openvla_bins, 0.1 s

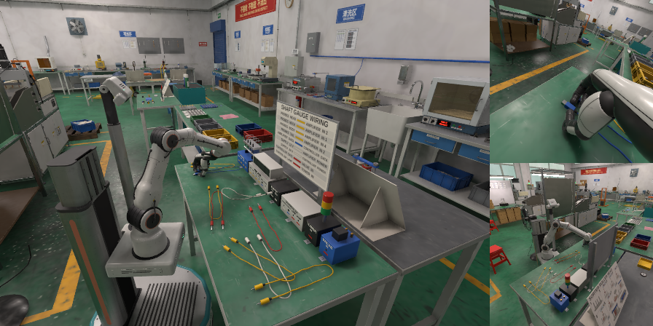R -304 77 1577, -30 90 31, -62 -44 65, 4, tips 25 48 155, 26 85 157, 9 62 105, -14 57 94, -31 55 84. Base. Camera 1554, 0 -91 -42

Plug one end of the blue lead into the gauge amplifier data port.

128 128 128 128 128 128 0 128 128 128 128 128 128 128 128 128 128 128 128 128 128 128 128 128 128
